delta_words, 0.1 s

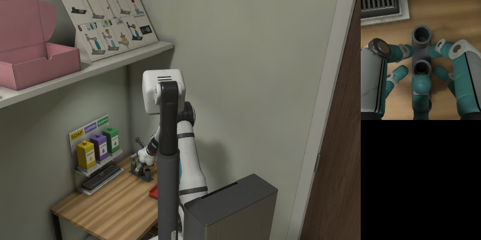R -191 960 1446, -44 82 36, 89 46 3, 37, tips 0 -30 147, 29 -9 147, 17 23 146, 13 -17 93, -27 -9 147. Camera 1802, 1 43 90, 100 -2 0

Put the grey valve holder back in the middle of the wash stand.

R right 0 close 1t500500500i499500501m497496500r500500500l504502501
